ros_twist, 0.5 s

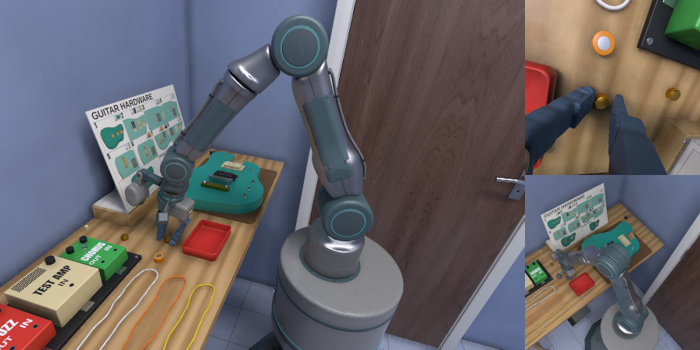R 492 136 16, 24 2 -97, 97 8 24, 26. Base. Camera 58 655 575, 26 -84 -47, -94 -34 9

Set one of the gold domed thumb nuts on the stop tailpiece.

twist: {linear: {x: 0.000, y: 0.001, z: -0.009}, angular: {x: 0.00, y: 0.00, z: 0.00}}
gripper: {position: 0.020}
cmd_vel: {linear: {x: 0.000, y: 0.000}, angular: {z: 0.000}}
